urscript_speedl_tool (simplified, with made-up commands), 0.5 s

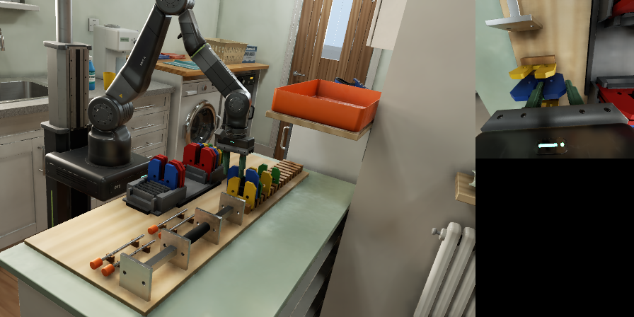R 52 462 1115, 8 100 -4, -87 9 48, 43. Base. Camera 573, 5 35 94, 99 -14 0

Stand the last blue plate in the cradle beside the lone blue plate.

speedl(in_tool([0.012, 0.095, -0.201, -0.05, 0.01, 0.00]), a=5)
rq_move(177)
set_base([0.000, 0.000, 0.000])
